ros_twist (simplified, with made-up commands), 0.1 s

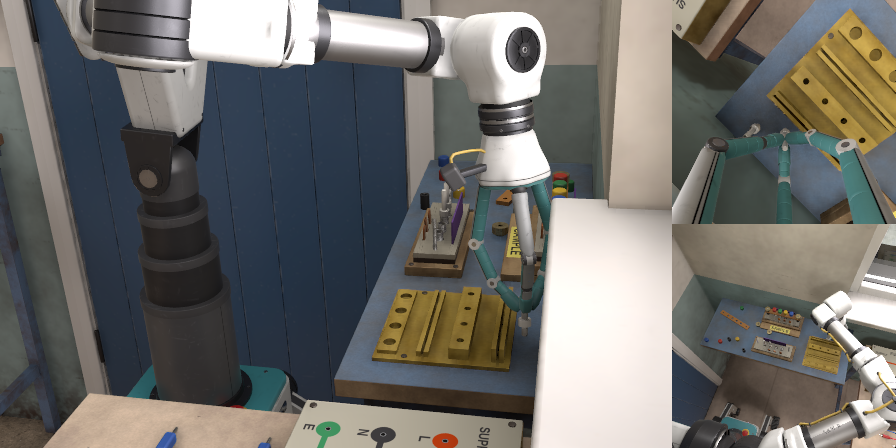R 623 -374 57, 11 -11 -99, -26 96 -14, 3, tips 0 -6 199, 7 4 201, -8 5 201. Base. Camera 668 -1287 569, -25 88 -41, 97 25 -7

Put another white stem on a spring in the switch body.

twist: {linear: {x: -0.095, y: 0.171, z: 0.063}, angular: {x: 0.08, y: 0.02, z: 0.09}}
gripper: {position: 0.000}
thumb: {thumb_x: 0.000, thumb_y: 0.000, thumb_z: 0.000}
index: {index_x: 0.000, index_y: 0.000, index_z: 0.000}
middle: {middle_x: 0.000, middle_y: 0.000, middle_z: 0.000}
cmd_vel: {linear: {x: 0.000, y: 0.000}, angular: {z: 0.00}}
